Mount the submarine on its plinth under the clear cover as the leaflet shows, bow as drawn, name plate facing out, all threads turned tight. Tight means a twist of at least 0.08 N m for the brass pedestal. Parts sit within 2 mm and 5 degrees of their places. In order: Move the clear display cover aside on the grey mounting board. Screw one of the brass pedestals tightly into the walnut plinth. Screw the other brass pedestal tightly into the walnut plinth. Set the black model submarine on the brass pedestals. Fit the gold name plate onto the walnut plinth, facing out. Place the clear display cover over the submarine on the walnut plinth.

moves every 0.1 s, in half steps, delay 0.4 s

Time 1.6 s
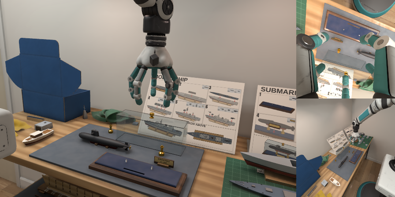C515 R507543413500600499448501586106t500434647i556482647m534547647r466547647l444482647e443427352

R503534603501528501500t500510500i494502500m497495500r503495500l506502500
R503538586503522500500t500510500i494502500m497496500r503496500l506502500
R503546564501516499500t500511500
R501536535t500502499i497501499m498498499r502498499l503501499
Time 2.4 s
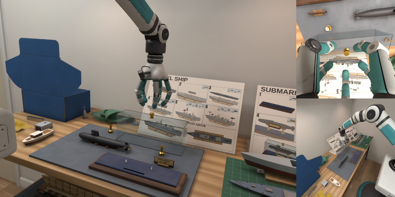C515 R509560454500600499487501599064t500457647i537488647m523531647r477531647l463488647e454452381

R500510497t500501501i498501501m498498501r502498501l502501501
R501528496t500505500i493502500m495494500r505494500l507502500
R501536496t500509500i490503500l510503500
R501532496t500511500i495502500m497495500r503495500l505502500
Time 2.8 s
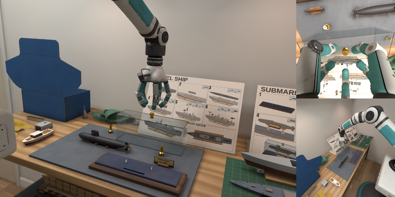C515 R509561455500600500487500599058t500461647i534489647m521529647r479529647l466489647e454452381

R500522497t500506500i495502500m497496500r503496500l505502500
R500516497t500506500
R499510499t500504498i495502498m497496498r503496498l505501498
R499506499t500511496i486504494m492489494r508489494l514504494
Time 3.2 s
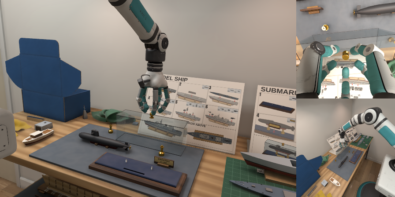C515 R509567454500600500487500599046t500466647i527491647m517524647r483524647l472491647e456455382

R500502497t500501500i499500500m499499500r501499500l501500500
Rt500504499i494502498m496495498r504495498l506502498
Rt500497502i507498503m504505503r496505503l493498503
Rt500498501
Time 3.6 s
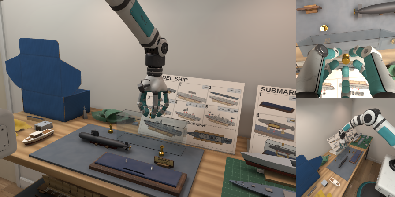C515 R509570454500600500487500599030t500475645i521493645m513518645r487518645l479493645e456456383

hold
hold
hold
R500496497
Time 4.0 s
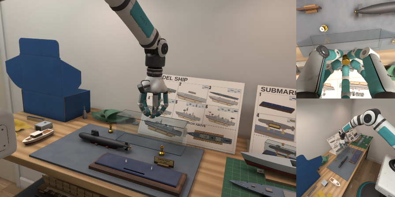C515 R509571454500600500487500599029t500476646i521493646m513518646r487518646l479493646e456457383

hold
hold
hold
Rt500503500i497501500m498497500r502497500l503501500
Rt500505500i495501500m497496500r503496500l505501500
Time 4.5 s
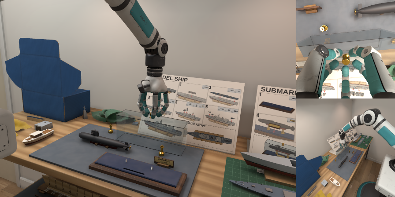C515 R509570454500600500487500599033t500475646i523493646m515520646r485520646l476492647e456456383

Rl505502500
Rt500505500i495502500m497496500r503496500l505502500
Rt500505500i495502500m497496500r503496500l505502500
Ri495502500m497496500r503496500l505502500
Rt500505500i495502500m497496500r503496500l505502500
Rt500505500i495502500m497496500r503496500l505502500
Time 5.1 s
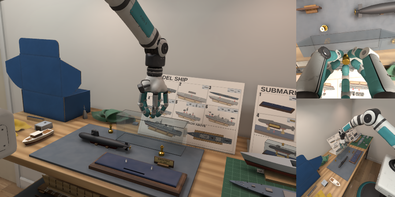C515 R509570454500600500487500599024t500480646i519494647m512516647r488516647l481494647e456456383

Rt500505500i499500499m500500499r501500499l506502499
Rt500505496i490503494m494492494r506492494l510503494
Rt500515490i477507484m486480484r514481484l522507484
Rt500520485i470510477m481474477r518474477l529509477
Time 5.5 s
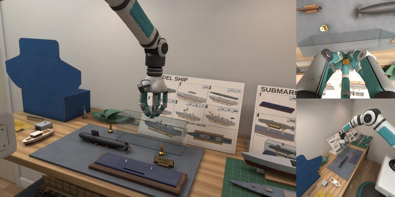C515 R509570454500600500487500599016t500485647i515495647m510513647r490513647l485495647e456456383

R499484499t500516489i475508482m484478482r515479482l524507482
R499462496r515480484
R493436496t500517489i474509481m484478481r516478482l525508481
R483418491t500519487i471510478m482475478r518476479l528509478
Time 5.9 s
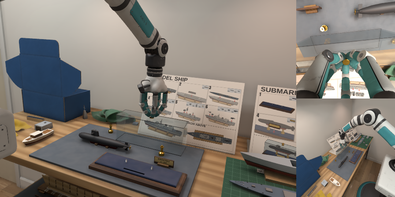C515 R509571454500600500487500599012t500487646i514496646m509512646r491512646l487496646e456456383

R466420485t500522485i468511474m480473474r520474475l531510474
R448432478t500523484i467511473m479472473r520473474l532511473
R432454474
R423472472
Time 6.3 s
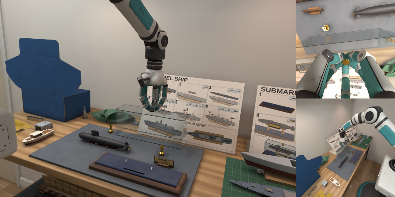C515 R507559454500600500487500599012t500487645i513496646m509512646r492511646l488496646e453450380

R417488469
R418492468
R417494466
R417496466
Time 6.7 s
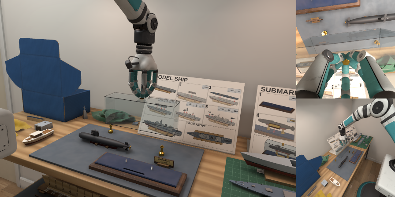C515 R494550449500600500487500599011t500487645i513496646m509512646r492511646l488496646e444439373

R418496468
R418496468
R418496468
R417496466
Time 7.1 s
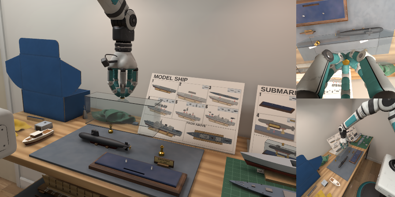C515 R476549442500600500487500599011t500487645i513496646m509511646r492511646l488496646e435431366

R418494468
R418494468
R418498468t500522484i468512472
R418502468
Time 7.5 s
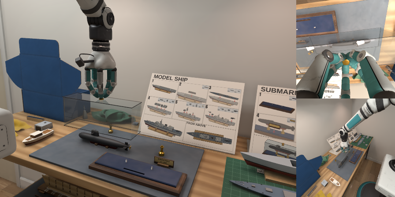C515 R458549436500600500487500599011t500487645i513496646m509512646r492511646l488496646e427425360

R423514469
R430530471
R445548475
R463562483
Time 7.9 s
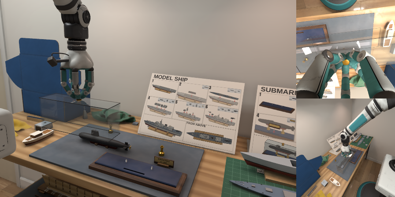C515 R442549430500600500487500599011t500487645i513496646m509512646r492511646l488496646e421423354

R479562490
R492550494
R499530496
R501510496
